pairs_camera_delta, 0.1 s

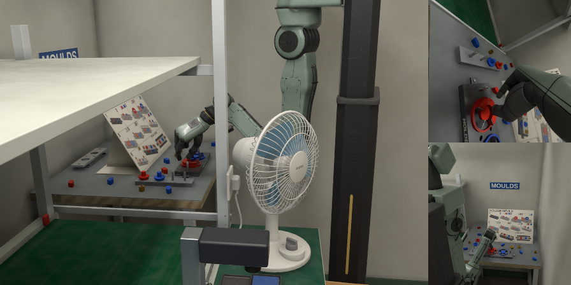R -116 53 1681, -25 80 54, -85 9 -52, 10, tips 19 35 148, 21 75 150, 8 54 77, -13 52 68. Base. Camera 1371, -3 -96 -27

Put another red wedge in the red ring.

position x=-26 y=-14 z=-12 rotation rx=+0.7 ry=+1.3 rz=+0.7 grip=+5 thumb thumb_x=+0 thumb_y=-3 thumb_z=-1 index index_x=-1 index_y=+5 index_z=+0 middle middle_x=+0 middle_y=+0 middle_z=+6 ring ring_x=+0 ring_y=-3 ring_z=+8
